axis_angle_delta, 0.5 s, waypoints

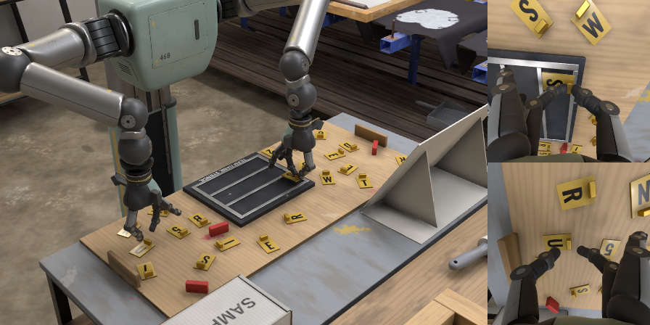R 451 -374 58, -1 1 -100, -23 97 1, 26, tips 0 -23 145, 23 95 135, 0 21 147, -23 95 135. L 535 70 66, -3 0 -100, 100 0 -3, 2, tips 0 12 144, 23 -89 140, 0 -8 147, -23 -79 144. Base. Camera 1558 -1018 987, -65 57 -51, 67 74 -3

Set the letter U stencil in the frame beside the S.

right position: 0.1 0.1 -1.6; gripper: 1.7; thumb: 0.0 0.4 0.0; index: 0.0 0.7 -0.6; middle: 0.0 -0.5 0.0; ring: 0.0 0.7 -0.6
left position: -0.3 -0.1 -0.8; rotation: 0.18 -0.73 -0.66 1.4; gripper: 0.0; thumb: 0.0 -1.9 -1.0; index: 0.0 0.0 0.0; middle: 0.0 3.1 -1.9; ring: 0.0 0.1 0.0
base: 0.0 0.0 0.0
